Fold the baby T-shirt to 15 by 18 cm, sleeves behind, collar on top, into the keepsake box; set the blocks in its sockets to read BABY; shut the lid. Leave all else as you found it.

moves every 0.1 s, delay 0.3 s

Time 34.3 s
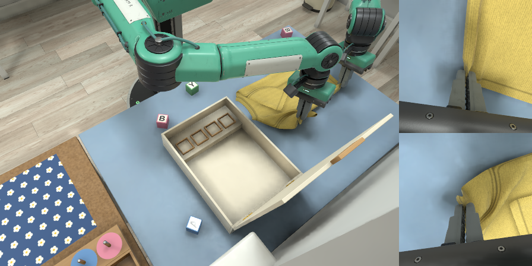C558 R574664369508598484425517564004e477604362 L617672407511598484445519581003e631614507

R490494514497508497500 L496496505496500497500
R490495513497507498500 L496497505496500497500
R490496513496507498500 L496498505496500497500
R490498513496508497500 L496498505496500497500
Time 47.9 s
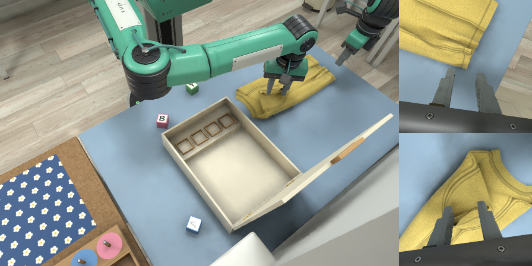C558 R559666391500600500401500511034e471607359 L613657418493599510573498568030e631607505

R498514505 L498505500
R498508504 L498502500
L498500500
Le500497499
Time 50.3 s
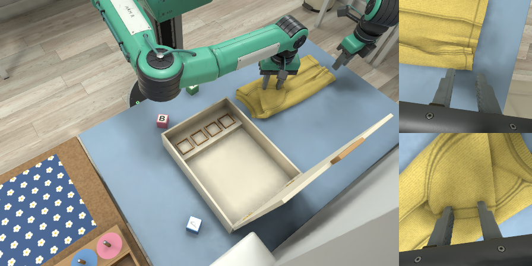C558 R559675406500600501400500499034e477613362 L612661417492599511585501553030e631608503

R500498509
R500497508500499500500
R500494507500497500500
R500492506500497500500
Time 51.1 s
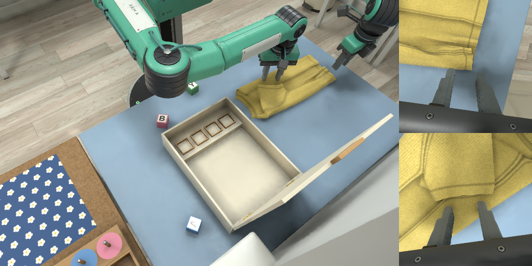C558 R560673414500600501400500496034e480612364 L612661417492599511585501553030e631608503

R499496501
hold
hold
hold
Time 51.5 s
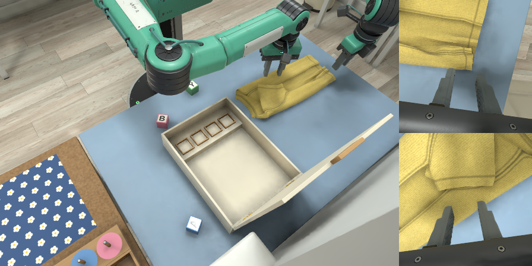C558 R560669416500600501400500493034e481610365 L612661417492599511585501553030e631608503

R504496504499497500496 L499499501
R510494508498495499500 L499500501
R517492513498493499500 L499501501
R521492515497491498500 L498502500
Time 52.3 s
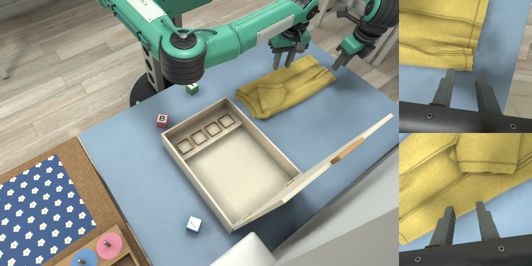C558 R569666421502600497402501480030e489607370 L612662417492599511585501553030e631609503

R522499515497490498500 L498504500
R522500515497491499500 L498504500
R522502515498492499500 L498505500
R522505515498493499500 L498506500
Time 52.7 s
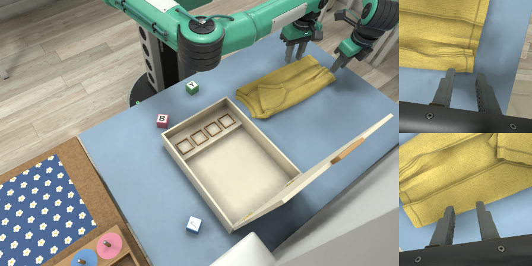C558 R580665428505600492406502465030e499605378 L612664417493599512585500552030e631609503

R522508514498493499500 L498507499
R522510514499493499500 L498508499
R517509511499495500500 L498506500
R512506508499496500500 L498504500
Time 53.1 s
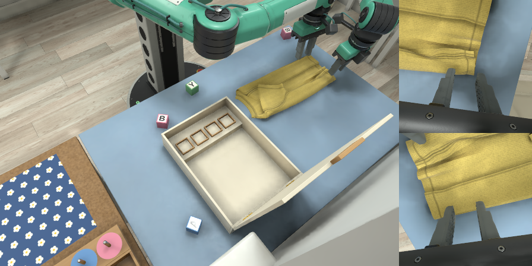C558 R590667435507599489411501454030e507605388 L612667417493599512585500552030e631611503

R506503504
hold
hold
hold
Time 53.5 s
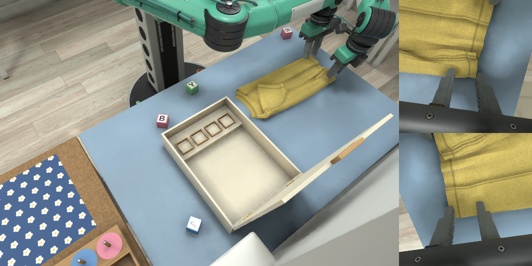C558 R597671439507599489415500447030e513607396 L611670417493599512585500552030e630612502

R499501501 L499501501
R499504501 L498504502
R500508502 L498508502
R500511503 L498510502
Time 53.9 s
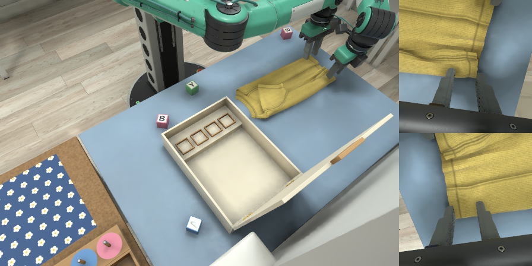C558 R597671439508599489415500447030e514607397 L611670417493599511585500552030e630612502

R500510503499500499500 L498509501
R499506502 L498506501500500501500
R499502501
hold
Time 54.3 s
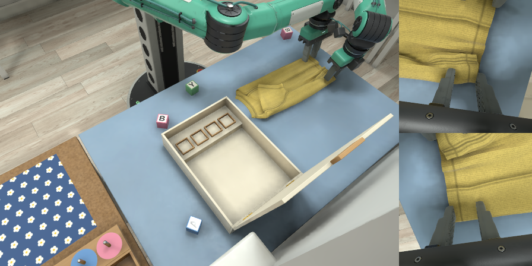C558 R598674440508599489415500447030e514609398 L611674417493599511585500552030e630614503

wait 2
R499500500 L499501500
R499501500 L499502501
R499502500 L499503501
R499503500 L499503501
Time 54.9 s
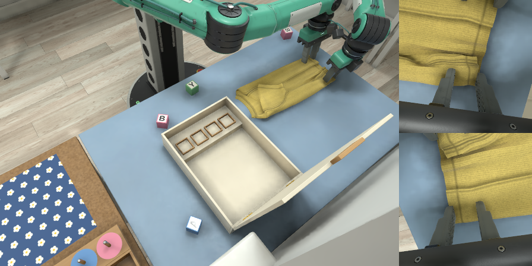C558 R598676440508599488415501447030e514610398 L611676417492599512585501552030e630615503

L498503500
R499502500
L499502501
hold
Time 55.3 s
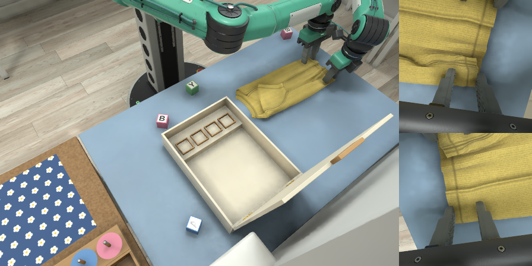C558 R598677440508599488415501447030e514610398 L611677418492599511585501552030e630615503

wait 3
R499503500500500500493 L499503501500500499493
R499502500
R499502500500500500493 L499502501501500500493
hold
R499502499500500500493 L499503501500500500493
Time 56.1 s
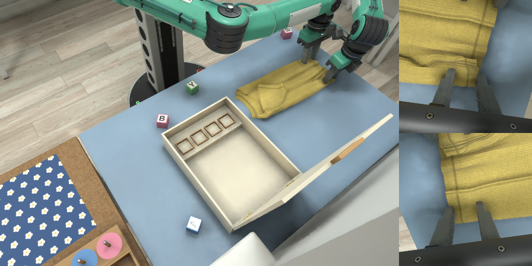C558 R598677440509599488415501447024e514610398 L611677418492599511585501552024e630615503

hold
R499503500500500500496 L499502501501500500496
hold
R499502499500500500497 L500502501500500499497
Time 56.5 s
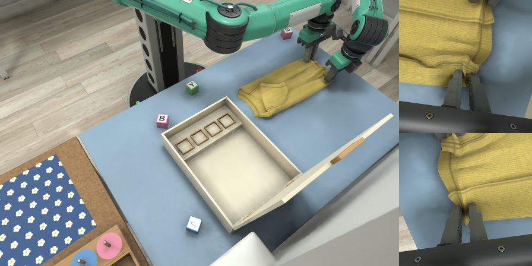C558 R598677440509599488415501447011e514610398 L610677417492599511585501552011e630615503

L500503501
hold
hold
L499502501
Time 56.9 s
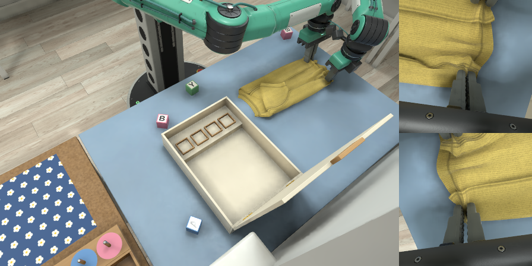C558 R598677440509599488415501447006e514610398 L610677417492599511585501552002e630615503

hold
hold
L500503501501500500500
hold
R499503500 L499502501
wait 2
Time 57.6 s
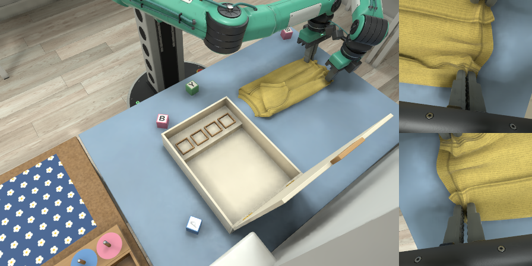C558 R598677440509599488415501447006e514611398 L610677417492599511585501552002e630616503

L500503501
hold
R499502499
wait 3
R498498500 L499499501501499499500
R498494500501501499500 L499495500
R497489500 L498489499501500498500
R495484500502500498500 L496484499502500497500
R494482499502500498500 L495482498502500497500
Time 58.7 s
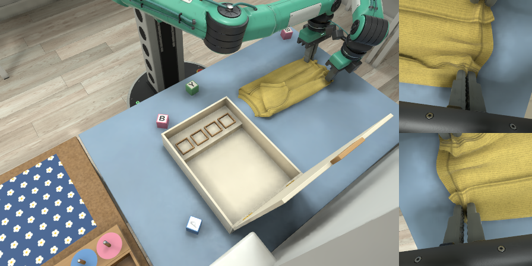C558 R598677440509599488415501447006e514610398 L610677418492599511585501552002e630615503

R493483498502500498500 L495483497502500497500
R493484498502500498500 L494484496502500497500
R492484496502500498500 L493484496502500498500
R490485496502500497500 L492485495501500498500
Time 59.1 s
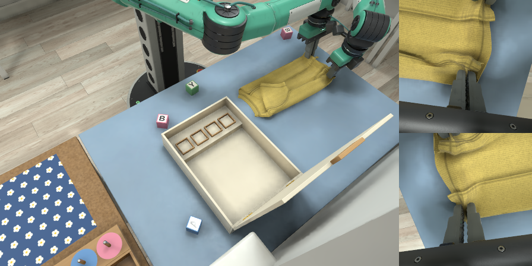C558 R597671440511599491415504448006e512608395 L610671417496599514585496553002e630613501

R490485496 L491486495501500498500
R489486495501500498500 L490487494502500498500
R489488495501500498500 L490487494502500497500
R489489495502500497500 L489489494
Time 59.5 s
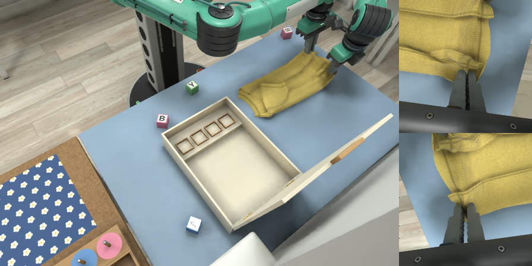C558 R594664438514599493415509448006e508605389 L607665415499599516585492553002e629610497

R488489494 L489490494501500498500
R487490493501500498500 L489490493502500498500e496491486
R487490494502500498500 L488490493502500498500
R486491493502500498500 L487490493501500498500
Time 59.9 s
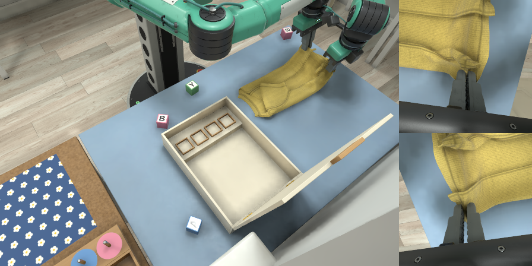C558 R589659436518598495415513448006e504602383 L603660412502598519584488552002e628608491

R486492493501500498500 L487492492501500498500
R489493494501500498500e493500494 L489494493501500498500e495485486
R492495495e491502492 L492496496501500498500
R494498498 L496497498
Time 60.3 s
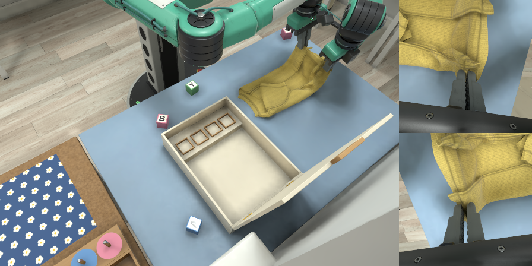C558 R584655433521598498416517448006e498601378 L598656409505598521584484552002e626605486

L498499500
hold
hold
hold
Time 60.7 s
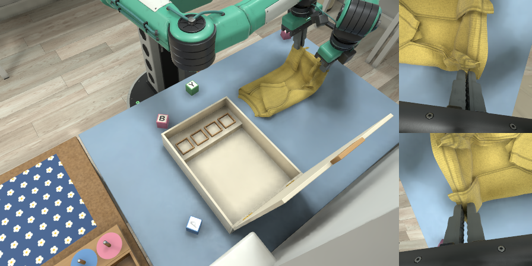C558 R581653431522597499416519449006e495601374 L595654407508597522583482552002e625601482

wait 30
R496497499500500499500 L496497499e498494496
R493496497501500498500 L493496497501500499500e496491491
R489494494 L490494494e494489487
R487494492501500498500 L488494493501500498500e493489486
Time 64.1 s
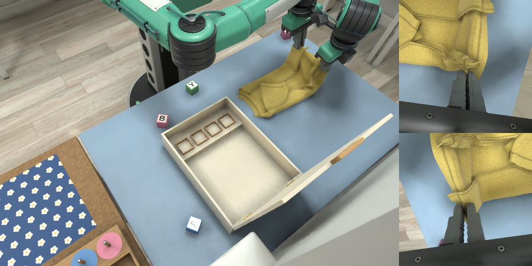C558 R581653431522598499416518449006e495601374 L595654407507597522584482552002e625601482

R486495493502500498500 L487494493501500498500e493495486
R487494493502500498500 L487494493501500498500e492497484
R487495493501500498500 L487495493501501498500e491491484
R486497492501500498500 L486496493501500498500e490484485
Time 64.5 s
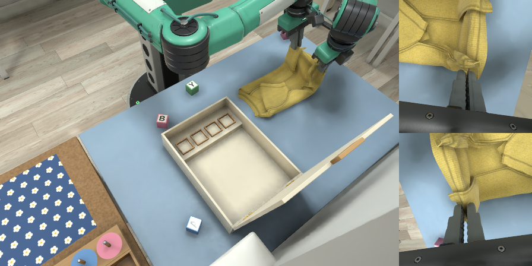C558 R577652428525597500417521449006e490601371 L592652404509597523583480552002e623596478

R486497492501500498500 L486497492501500498500e490488485
R486498493501500498500 L487498492
R486499493501500498500 L487499493501500498500
R486500492501500498500 L487499493501500498500
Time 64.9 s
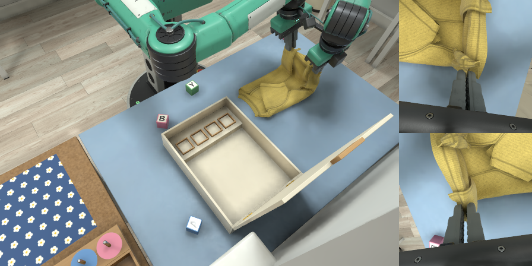C558 R571650425528596502417525449006e483601366 L586651401512596525583477551002e619591472

R486501492502500498500 L486500492501500498500
R486501492 L486501492501500498500
R486502492501500499500 L487502493501500498500e489493486
R486502492501500498500 L487502493501500498500e486487484
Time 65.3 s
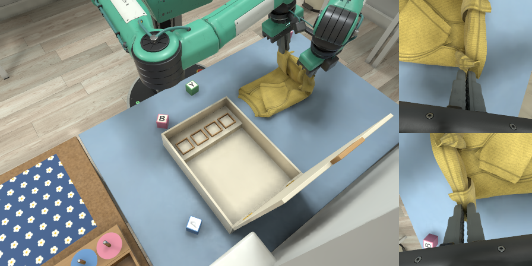C558 R566650421530595503418528450006e476602361 L581650398514595526582474550002e616590466

R486503492501500498500 L487502493501500498500e486491484
R486503493501500498500 L487503493501500498500e488500485
R487503493501500498500 L488503493501500498500e489503486
R488504493502500498500 L489503494501500498500e488503485
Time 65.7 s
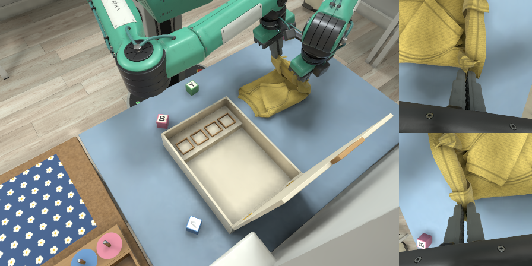C558 R560651418532595505419530450006e468604358 L576651395517595528581471550002e611587460

R488505493502500498500 L488504494501500498500e488503486
R488505493501500498500 L488505494501500498500e488504486
R487506494501500498500 L489506494502500498500e488504487
R488507494501500498500 L489507494502500498500
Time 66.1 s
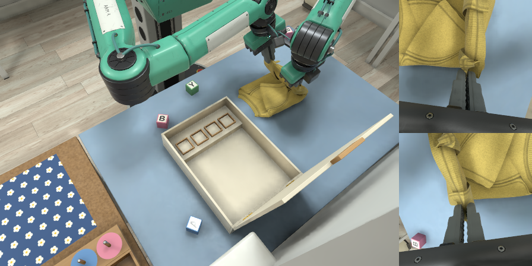C558 R554653414535593507420534451006e460607355 L570653391520593530580467549002e606587454

R488508494501500498500 L489508494501500498500
R489509494502500498500 L489508494501500498500
R490510494502500498500 L491509495501500498500
R491510495501500498500 L491510496501500498500
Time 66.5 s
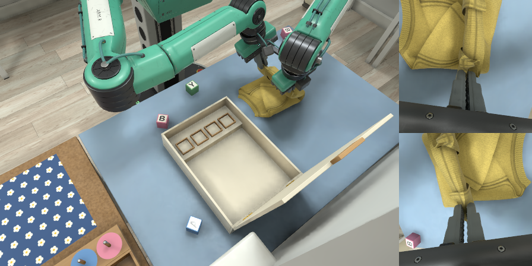C558 R549655411538592509421537451006e452610353 L566656388522592532580464549002e601588448

R492511496501500498500 L492510496501500498500
R492511496501500498500 L493510497501500498500
R492511497501500497500 L493511497501500498500
R493512497502501497500 L493512497501500497500
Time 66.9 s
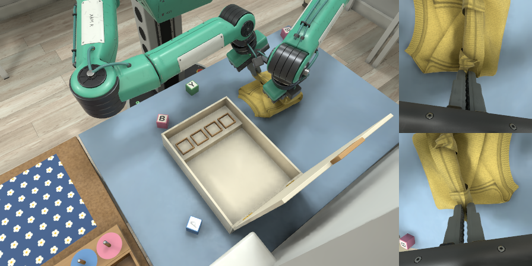C558 R544660408541591511422541452006e444614351 L561661385525591534578460548002e596591444

R495513498 L494513498502500497500
R495514498501500498500 L495513499502501498500
R496511499501500498500 L497510499501500498500
R497508500501500499500 L498507500
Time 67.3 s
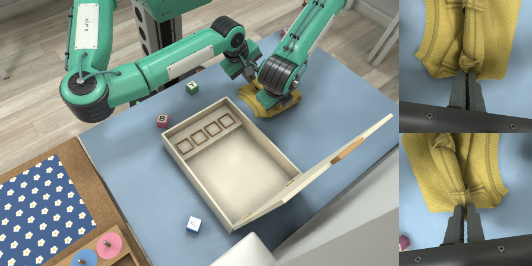C558 R541666406544589513424545454006e437619351 L558666383528589536577457547002e592594440

L499503501
hold
hold
hold
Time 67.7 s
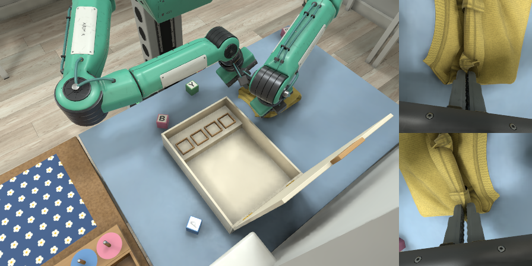C558 R539671405546587514425547455006e433623352 L556671382531587538575454546002e588598437

R500500501
L501500501
R501500502 L502500502
Le498498498
hold
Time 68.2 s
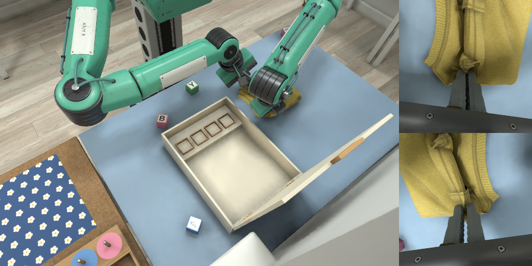C558 R539671405546587514425547455006e433623352 L556671382531587538576454546002e588598437

R500499501500500499500
R500500501
L500499501
hold
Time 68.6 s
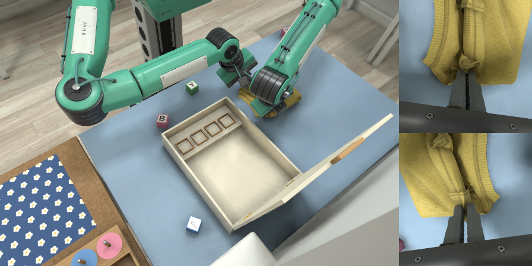C558 R540671405546587514425547455006e433622352 L557671382531587538575454546002e588597437

R500499501500500500515 L500499501500500500515
hold
hold
hold
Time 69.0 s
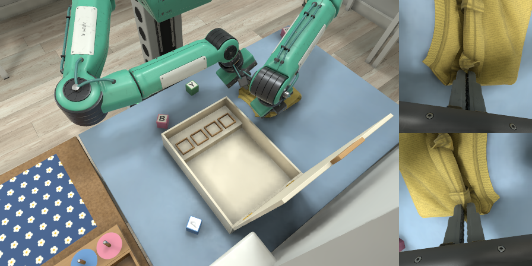C558 R540672405547587515425548455006e433623352 L556671382531588538576454546002e589597437

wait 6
R500499502
hold
hold
R500499501
hold
R499498500 L499499501
R496497498499500501500 L496497498
R492495496499500502500 L492495496499501501500
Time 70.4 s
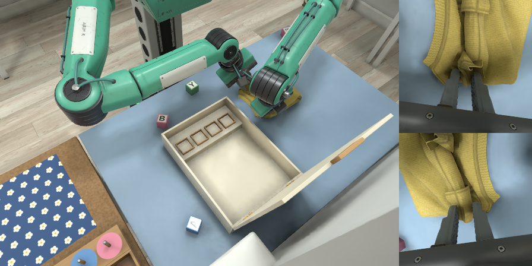C558 R540671405547587515425548455021e433623352 L556671382531587538576454546017e588597437

R490493495498499504500 L490492495498501503500
R491490495497499505500 L491489495497500505500
R494487497495500507500 L495487496496500507500
R496486499494500508500 L498486497494500508500
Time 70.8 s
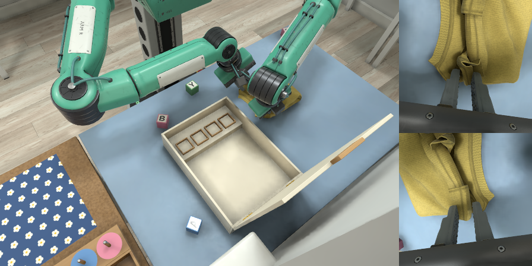C558 R537670404545588514424546454021e431622352 L554670381530588537576455546017e587597436

R497486501494500508500 L500486498494500508500
R497486502495500508500 L500486498494499508500
R498487503495500507500 L501486499495498506500
R500487504496500506500 L503487500496498505500
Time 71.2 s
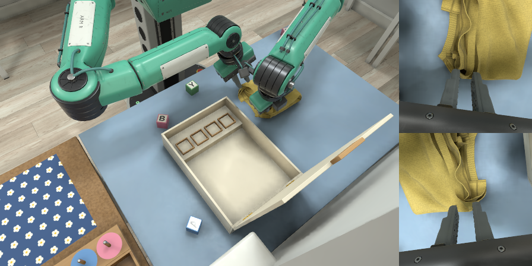C558 R535665402535593507420534450021e434615351 L552665379520593530581467549017e590595438

R502488506496500506500 L506488502496497505500
R503488508496500506500 L508488503496497505500e513496512
R505488510496500505500 L512488505496497505500e514496513
R507488511496500505500 L513488507497497505500e516497516
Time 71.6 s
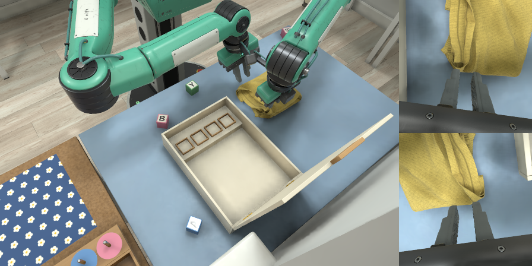C558 R534660403527596501417524449021e442608351 L553660378512596525582477552017e596594443

R509488513497500506500 L516488508496497505500
R510489514497500505500 L518488509496497505500
R511489516496500505500 L520489510496497505500
R511489516496500505500 L519490510497497504500
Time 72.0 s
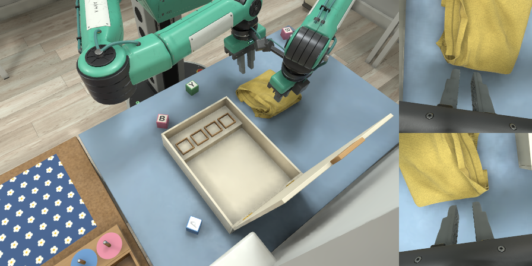C558 R537654407517598495416512448021e452602352 L558654380502598519581487558017e602592449

R509492514497500504500 L517492509498498503500
R507494510498500503500 L513494507498499503500
R503497505 L506497504
hold
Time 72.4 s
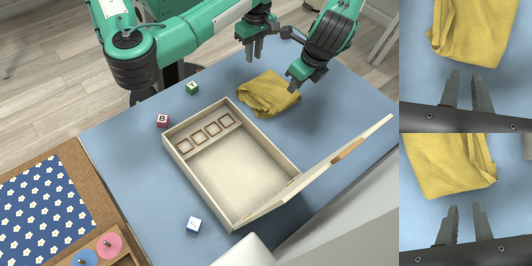C558 R541650413510599490415504447021e465597357 L566650383495599514579495562017e611592459

hold
hold
R499499501
hold
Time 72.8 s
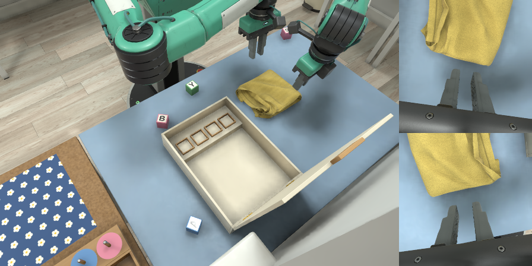C558 R543649415507599488415500447021e470595359 L570649385492599512578499562017e614592463

L498499501
hold
hold
hold
R501500500500500500515 L504498505500496499535
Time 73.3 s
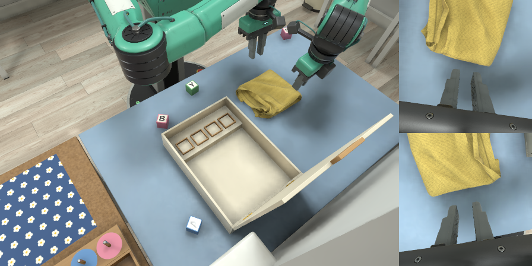C558 R543649415508599488415500447021e470595359 L569649385492599512578499562017e614592463

R503500500 L509498511500492499500e507497511
R506501501 L514498518499488499500e512495520
R508502501501499501500 L517497523499484498500
R508502501 L519498525500483498500
R508502500501500500500 L519498524500484498500
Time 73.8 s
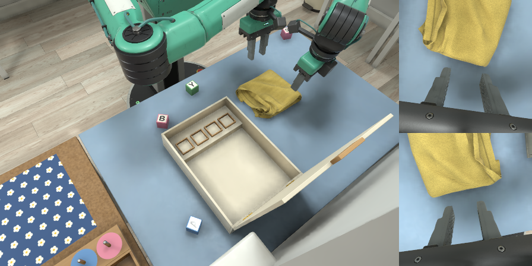C558 R544649415508599489415500447036e471595359 L571649387492599512574498567052e616591465

R508503500501500500500 L518498524500483498500
R508502500 L516498523500483498500
R508502500 L515498524500483498500e510497527
R508502500501500501500 L514498524500484498500e508496525
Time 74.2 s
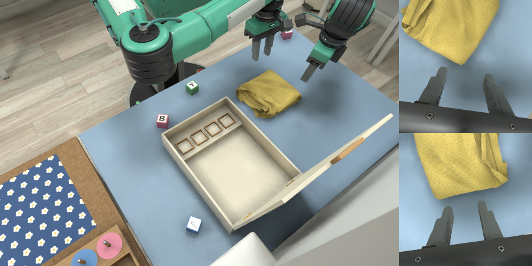C558 R548650415507599490415500447036e473596360 L580648398493599509555497583052e622590478

R507503500501499501500e504500502 L513498522500484498500
R507503499 L512499522500483498500
R506502499501500500500 L510499521500484498500
R506502500 L509499521500484498500
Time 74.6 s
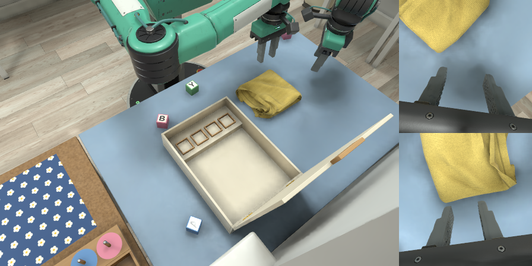C558 R552652415506599491416500447036e476597362 L587648408494600506532496595052e627589490

R506502500501500500500 L508499520500483498500
R506502499501499500500 L506498519500483498500
R505503499 L504498518500484498500e502498516
R504503499501500501500 L503499517500484498500e502497517
